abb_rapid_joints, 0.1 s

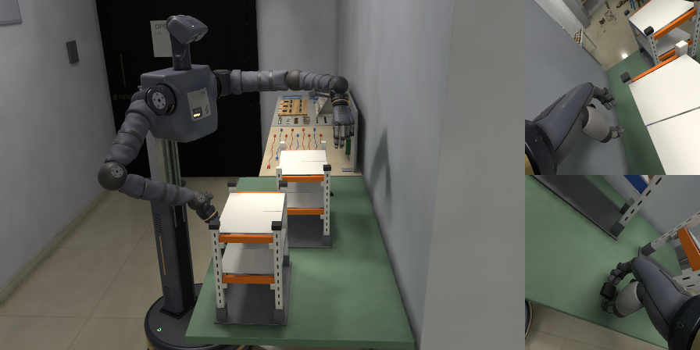R joints 17 58 -69 111 5 -38 57, 384 -218 18, 0 0 -100, 93 38 0, 40, tips 15 19 125, 24 74 125, 6 74 125, -10 40 66, -21 39 60. L joints 90 31 -86 66 105 -60 -25, 670 113 369, -2 -4 -100, -55 84 -2, 40, tips 15 -19 125, 24 -74 125, 6 -74 125, -10 -40 66, -21 -39 60. Torso joints 859. Base. Camera 1325 -1472 903, -49 79 -36, 86 52 -4
T_ROB_R: MoveAbsJ [17.4,58.0,-68.9,110.7,5.0,-38.3,57.3], vmax, fine, tool0;
T_ROB_R: g_MoveTo 40.0;
T_ROB_R: Set_thumb [15.3,19.3,124.5];
T_ROB_R: Set_index [23.6,74.3,125.2];
T_ROB_R: Set_middle [6.4,74.3,124.9];
T_ROB_R: Set_ring [-9.6,40.2,66.0];
T_ROB_R: Set_little [-21.0,39.4,59.9];
T_ROB_L: MoveAbsJ [89.9,30.8,-85.5,65.9,105.3,-59.6,-25.2], vmax, fine, tool0;
T_ROB_L: g_MoveTo 40.3;
T_ROB_L: Set_thumb [15.0,-19.0,124.6];
T_ROB_L: Set_index [23.9,-74.3,125.4];
T_ROB_L: Set_middle [6.3,-74.2,125.2];
T_ROB_L: Set_ring [-9.8,-40.0,65.8];
T_ROB_L: Set_little [-21.4,-38.8,59.6];
Set_torso [859.1];
Set_base [0.0,0.0,0.0];

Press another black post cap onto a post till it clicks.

T_ROB_R: MoveAbsJ [17.2,57.8,-68.8,110.3,4.7,-38.1,57.4], vmax, fine, tool0;
T_ROB_R: g_MoveTo 40.5;
T_ROB_R: Set_thumb [14.8,19.0,124.2];
T_ROB_R: Set_index [23.5,74.1,125.2];
T_ROB_R: Set_ring [-9.6,40.3,65.5];
T_ROB_R: Set_little [-20.8,39.4,60.0];
T_ROB_L: g_MoveTo 40.1;
T_ROB_L: Set_thumb [15.1,-18.5,124.7];
T_ROB_L: Set_index [23.9,-74.5,125.5];
T_ROB_L: Set_middle [5.6,-74.4,125.1];
T_ROB_L: Set_ring [-9.9,-40.0,65.9];
T_ROB_L: Set_little [-21.1,-38.7,59.4];
